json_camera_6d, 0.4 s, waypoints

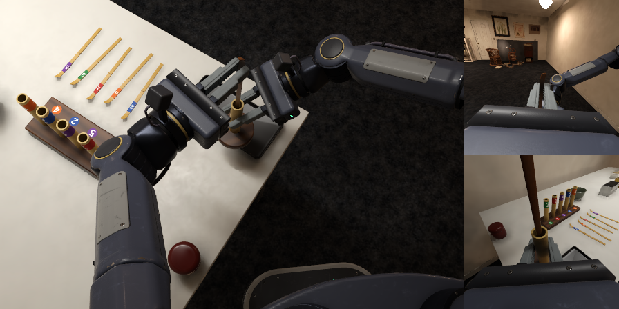R 1 -76 800, -84 43 33, -35 -90 28, 24. L 7 -128 620, 69 -65 31, 72 67 -19, 9. Camera 901, 0 -33 -94
{"right": {"position": [0.001, -0.076, 0.800], "rotation": [-0.412, -0.121, -0.903, -0.348, -0.895, 0.278], "gripper": 0.024}, "left": {"position": [0.007, -0.128, 0.620], "rotation": [0.083, -0.352, -0.932, 0.719, 0.669, -0.189], "gripper": 0.009}}

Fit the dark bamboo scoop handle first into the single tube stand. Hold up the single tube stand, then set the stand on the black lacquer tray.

{"right": {"position": [0.001, -0.076, 0.800], "rotation": [-0.412, -0.121, -0.903, -0.348, -0.895, 0.279], "gripper": 0.000}, "left": {"position": [0.005, -0.107, 0.688], "rotation": [0.083, -0.352, -0.932, 0.719, 0.669, -0.189], "gripper": 0.006}}
